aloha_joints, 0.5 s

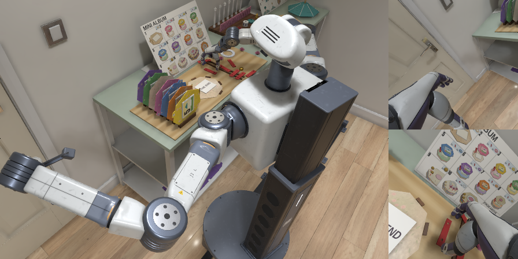R joints 88 50 -96 95 67 -50 35, 638 -221 48, 1 0 -100, 95 31 0, 71, tips 15 4 124, 23 90 125, 6 90 125, -10 40 66, -21 39 60. L joints 84 125 -68 86 114 -77 -37, 229 703 223, 0 0 -100, -100 0 0, 96, tips 15 12 123, 21 -106 124, 4 -106 125, -13 -107 122, -28 -104 102. Torso joints 576. Base. Camera -374 631 925, 55 -41 -72, -58 -81 1
[1.468, 2.173, -1.187, 1.500, 1.995, -1.351, -0.639, 1.00, 0.015, 0.012, 0.123, 0.021, -0.106, 0.124, 0.004, -0.106, 0.125, -0.013, -0.107, 0.122, -0.028, -0.104, 0.102, 1.536, 0.880, -1.680, 1.650, 1.177, -0.872, 0.611, 0.74, 0.015, 0.004, 0.124, 0.023, 0.090, 0.125, 0.006, 0.090, 0.125, -0.010, 0.040, 0.066, -0.021, 0.039, 0.060, 0.576, 0.000, 0.000, 0.000]

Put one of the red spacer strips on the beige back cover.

[1.468, 2.173, -1.187, 1.500, 1.994, -1.351, -0.638, 1.00, 0.015, 0.012, 0.123, 0.021, -0.106, 0.124, 0.004, -0.106, 0.125, -0.013, -0.107, 0.122, -0.028, -0.104, 0.102, 1.490, 0.871, -1.686, 1.633, 1.141, -0.836, 0.627, 0.58, 0.015, 0.011, 0.124, 0.024, 0.081, 0.125, 0.006, 0.081, 0.125, -0.011, 0.040, 0.066, -0.020, 0.039, 0.060, 0.576, 0.000, 0.000, 0.000]
